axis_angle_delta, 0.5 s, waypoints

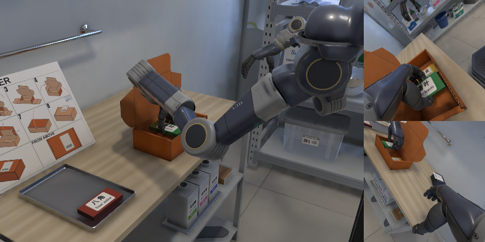R 393 -376 920, 9 5 -100, 90 43 10, 85, tips 15 -3 124, 21 96 125, 4 97 125, -13 97 122, -27 96 107. L 541 55 838, -1 0 -100, 4 100 0, 49, tips 15 -15 124, 21 -79 125, 4 -78 125, -12 -77 121, -27 -76 110. Base. Camera -22 970 1372, 44 -79 -43, -87 -50 2

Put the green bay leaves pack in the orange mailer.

right position: 0.0 0.0 0.0; rotation: -0.58 0.64 0.50 0.3; gripper: 8.4; thumb: 0.0 0.1 0.0; index: 0.0 0.0 0.0; middle: 0.0 0.0 0.0; ring: 0.0 0.0 0.0; little: 0.0 0.2 0.0
left position: 0.0 0.0 -5.6; rotation: 0.15 -0.98 0.15 0.1; gripper: 3.5; thumb: 0.1 -2.2 -0.4; index: 0.0 1.2 -0.2; middle: 0.0 0.6 -0.1; ring: 0.0 0.4 0.0; little: 0.0 0.0 0.0
